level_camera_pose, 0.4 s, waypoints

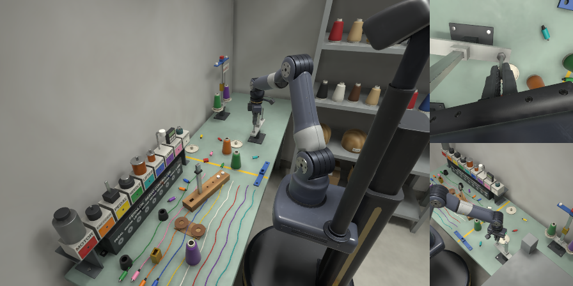R 213 667 1169, 0 100 -1, -2 -1 -100, 7. Base. Camera 830, -1 57 82, 100 2 0
R553667542500600499498499400007 B500500500

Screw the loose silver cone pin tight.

R553667542500600499420499439000
